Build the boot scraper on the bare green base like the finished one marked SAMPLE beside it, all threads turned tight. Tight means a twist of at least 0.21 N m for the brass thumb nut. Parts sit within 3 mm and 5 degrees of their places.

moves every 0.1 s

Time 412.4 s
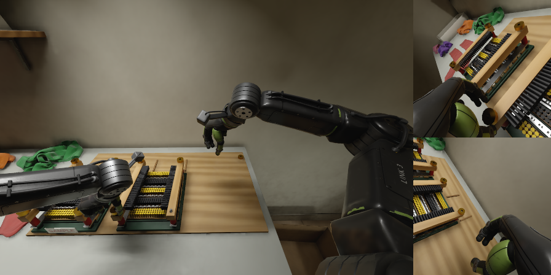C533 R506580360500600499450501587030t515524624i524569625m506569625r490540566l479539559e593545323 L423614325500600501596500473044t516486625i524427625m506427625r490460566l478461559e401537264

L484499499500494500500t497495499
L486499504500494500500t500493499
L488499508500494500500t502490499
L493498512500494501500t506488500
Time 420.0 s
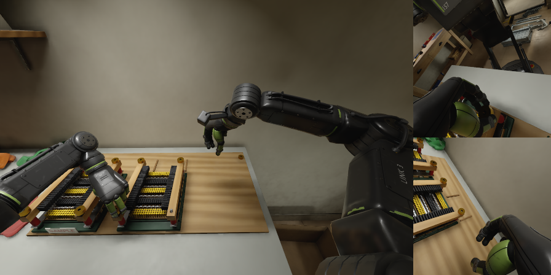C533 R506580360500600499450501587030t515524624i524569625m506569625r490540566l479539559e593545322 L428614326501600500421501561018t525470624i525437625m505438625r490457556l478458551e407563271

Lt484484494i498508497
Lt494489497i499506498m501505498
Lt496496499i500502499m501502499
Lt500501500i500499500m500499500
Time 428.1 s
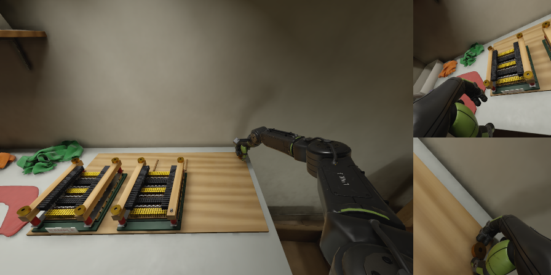C533 R548639422500600500473500596029t515525624i524569625m506568625r490540566l479539559e580567331 L380580288499600501550501413040t515481624i524426625m506426625r490460566l479460559e373548194

Rt500503500i500496500m500495500
Rt500501500i500496500m500500499
Rt500499500i500496500
Ri500496500
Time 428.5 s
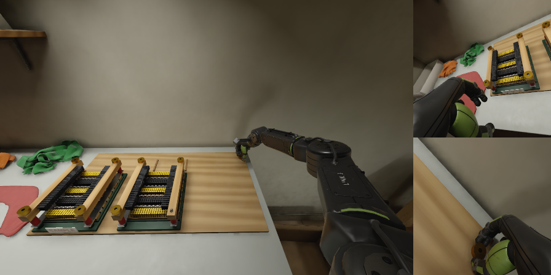C533 R548639422500600500473500596025t515525624i524565625m506566625r490540566l479539559e580567331 L380580288499600501550501413040t515481624i524426625m506426625r490460566l479460559e373548194

Rt500505499i499499500m500496500r500500499
Rt501511498i499499499m500495499r500500497l500501498
Rt501509498l501500497
R498491496500499500500i500498499r500500497l501500497e502492500
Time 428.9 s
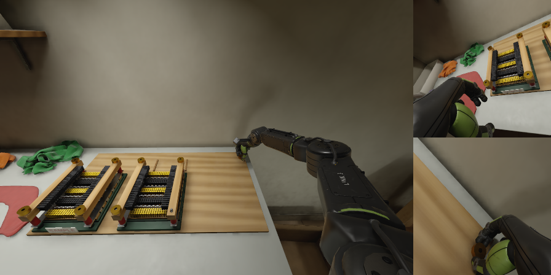C533 R548639422500600500473500596023t515527624i523565625m507565625r490540564l479539557e580567331 L380580288499600501550501413040t515481624i524426625m506426625r490460566l479460559e373548194

R494478491500498500500t500508498i500496499m500495498r500500497l501501498
R486473482500497500500t500509498i500495499m499494498r500500497l500500498
R476479469500495500500t500510498r500500497l500500498
R471485462500493500500t500511498m500493498r500500497l500500498
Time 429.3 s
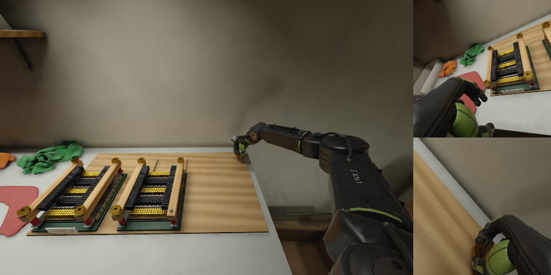C533 R541630414500600500468500595022t515527624i524564625m506565625r491540561l479539555e587561328 L380580288499600501550501413040t515481624i524426625m506426625r490460566l479460559e372548194

R469487460500492500500t500513497i499495499l500501498
R468487460500492500500t500514496m500492497r500501497l500501498
R469488461500493500500l500501498
R468488461500492500500
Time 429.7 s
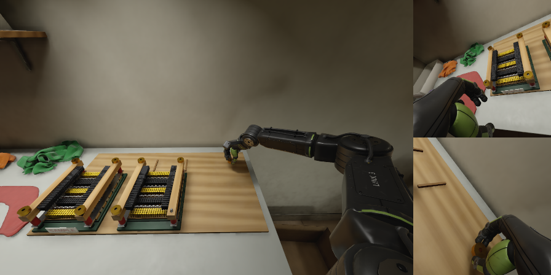C533 R528626397500600500457500591022t515528624i524564625m506565625r491541557l479541552e593559324 L380580288499600501550501413040t515481624i524426625m506426625r490460566l479460559e372548194

R469488461500492500500t500513497i499494498r499501499l500501499e503493499
R469488461499493500500
R469488461499493500500
R469488461500492500500r500502499
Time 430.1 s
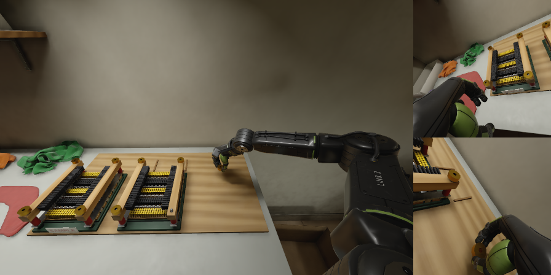C533 R514621380500600500447500585022t515527624i524563625m506565625r490542556l478542551e593557324 L380580288499600501550501413040t515481624i524426625m506426625r490460566l479460559e373548194

R469488461500492500500
R468488461500492501500
R469489461500492501500
R469489460500492500500e484495510
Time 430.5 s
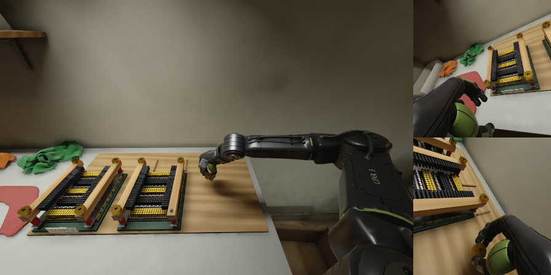C533 R500616362499600501437499578022t515527624i524563625m506565625r490543556l478542551e590556326 L380580288499600501550501413040t515481624i524426625m506426625r490460566l479460559e373548194

R469488460499493500500e480494512
R469488461499493500500e477495513
R470489461500492500500e475495512
R469489460500492500500 Le500502501
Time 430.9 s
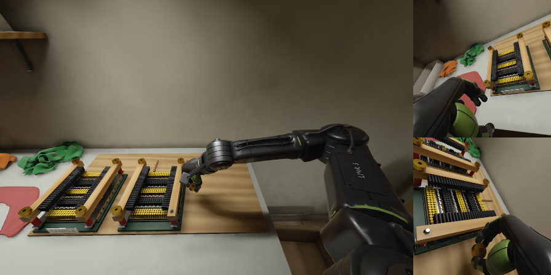C533 R486611345499600500429499570022t515527624i524563625m506565625r490543556l478542551e581554331 L380580288499600501550501413040t515481624i524426625m506426625r490460566l479460559e373548194

R470489460500492500500
R471491464500493501500
R477501469499495500500
R484502479500496500500
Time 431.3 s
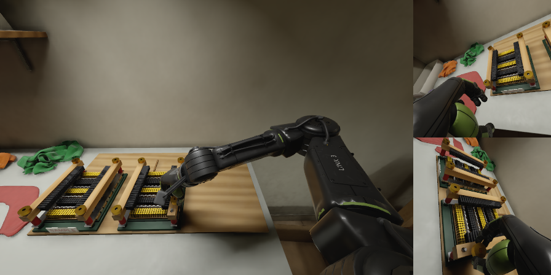C533 R474609329500600500422500562022t515527624i524563625m506565625r490543556l478542551e567552337 L380580288499600501550501413040t515481624i524426625m506426625r490460566l479460559e373548194

R494500491
hold
R502499500
hold
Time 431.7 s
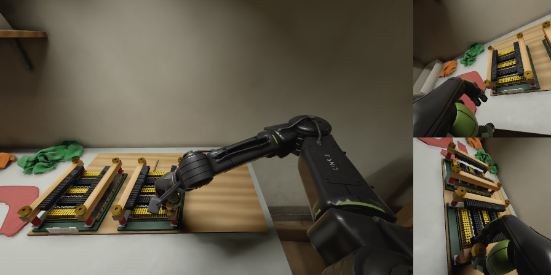C533 R472609327500600500421500561022t515527624i524563625m506565625r490543556l478542551e565552337 L380580288499600501550501413040t515481624i524426625m506426625r490460566l479460559e373548194

hold
hold
R502500500
hold
hold
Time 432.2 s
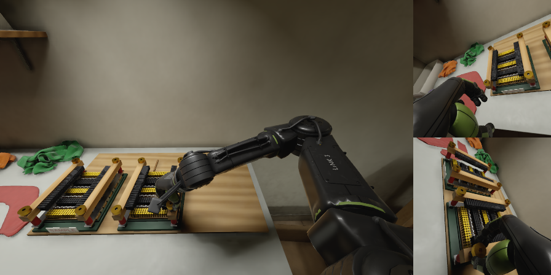C533 R472610327500600500421500561022t515527624i524563625m506565625r490543556l478542551e565552337 L380580288499600501550501413040t515481624i524426625m506426625r490460566l479460559e373548194

hold
R501502498499500500500
R501506498
R501506498
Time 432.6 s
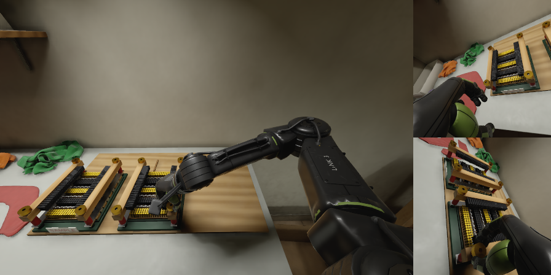C533 R472612327500600499421500561022t515527624i524563625m506565625r490543556l478542551e565553337 L380580288499600501550501413040t515481624i524426625m506426625r490460566l479460559e373548194

R501504499
R501503499
R501502499
R501502499
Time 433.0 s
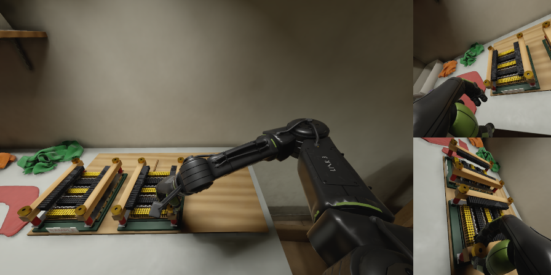C533 R472613327500600499421500561022t515527624i524563625m506565625r490543556l478542551e565554337 L380580288499600501550501413040t515481624i524426625m506426625r490460566l479460559e373548194

R501502500
R501501500
Rt500514496i499496499m500492497
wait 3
R502500500500504500500
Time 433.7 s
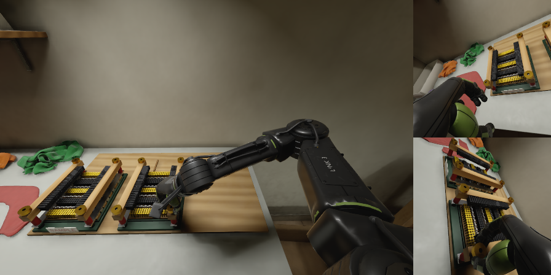C533 R472614327500600499421500561022t515527624i524563625m507565625r490543556l478542551e564555337 L380580288499600501550501413040t515481624i524426625m506426625r490460566l479460559e373548194

R502500500500523500500
R502500500499544500500
R502500500499554500500e446504506
R502500500500556499500e441498502 Le500500501
